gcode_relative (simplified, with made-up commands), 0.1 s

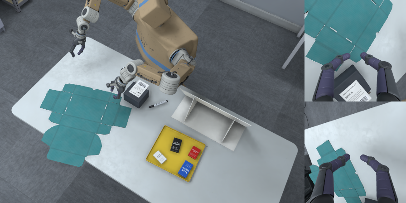R 509 -210 166, 33 -4 -94, -92 -23 -31, 25, tips 0 -21 146, 0 20 146. L 448 140 131, 27 -29 -92, -19 -95 24, 25, tips 0 21 146, 0 -20 146. Base. Camera 850 1020 1602, -33 -41 -85, -83 55 5

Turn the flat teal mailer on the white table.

T1 G91 G1 X11.4 Y10.6 Z-4.3 A-1.9 B-1.0 C6.7 S25.3
T2 G91 G1 X11.5 Y10.2 Z-1.9 A-0.5 B-1.6 C-0.3 S25.0
